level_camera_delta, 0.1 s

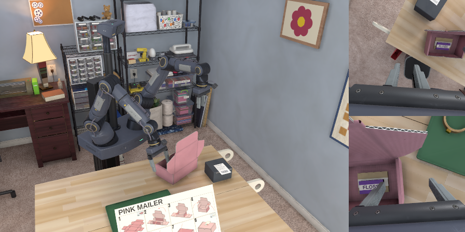R -64 1008 1366, 26 94 -22, -67 1 -75, 97. L 163 773 1644, 0 100 0, -67 0 -74, 30. Base. Camera 1120, 0 46 89, 100 -1 0

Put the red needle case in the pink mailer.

R468500453499502500500 L500500500500500500500 B500500500
